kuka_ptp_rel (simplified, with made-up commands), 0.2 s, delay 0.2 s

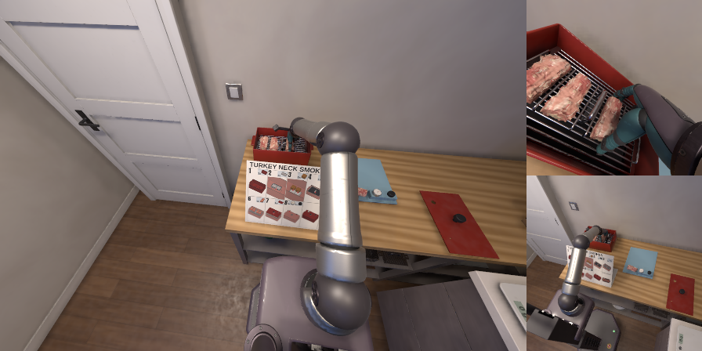R joints -4 63 9 59 -26 24 24, 778 111 102, 0 0 -100, 100 4 0, 96, tips 15 -12 123, 24 105 124, 6 105 125, -10 40 66, -21 40 59. Torso joints 794. Base. Camera 18 164 791, 60 8 -80, 13 -99 0

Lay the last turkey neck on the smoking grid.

PTP_REL {A1 2.28, A2 -7.07, A3 -0.13, A4 8.41, A5 0.55, A6 -1.50, A7 0.01}
GRIP(74.7)
SET_thumb({thumb_x 0.1, thumb_y 3.9, thumb_z 0.6})
SET_index({index_x 0.0, index_y -2.0, index_z -0.2})
SET_middle({middle_x 0.0, middle_y -2.1, middle_z 0.1})
